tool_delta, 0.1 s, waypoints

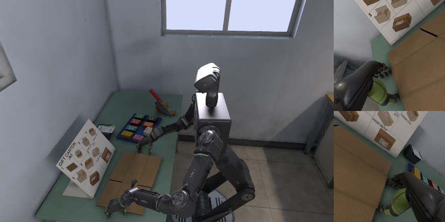R -177 1162 1176, -1 100 -1, -95 -1 30, 61, tips 14 8 125, 21 84 125, 4 84 125, -12 85 122, -27 87 109. L -287 1162 715, -1 100 0, 99 1 -15, 61, tips 14 -9 124, 21 -84 125, 4 -85 125, -13 -85 121, -27 -86 109. Base. Camera 1177, -1 57 82, 100 1 0

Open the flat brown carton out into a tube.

R502499506500500499498t501501499i499501500m500500500r500500500l500500500 L502501504500500500497t501497501i500500500m500500500r500499501l500500500 B500500500
